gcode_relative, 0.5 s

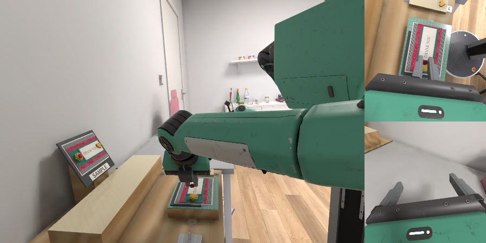R 288 -539 106, 94 -17 -28, -5 -92 38, 110. L 521 11 82, -20 -52 -83, -93 36 0, 11. Base. Camera 631 518 354, -18 -97 -19, -98 20 -7

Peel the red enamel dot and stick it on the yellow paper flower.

T1 G91 G1 X0.1 Y0.1 Z0.1
T2 G91 G1 X0.5 Y11.6 Z-18.1 A0.0 B0.0 C0.0 S9.9
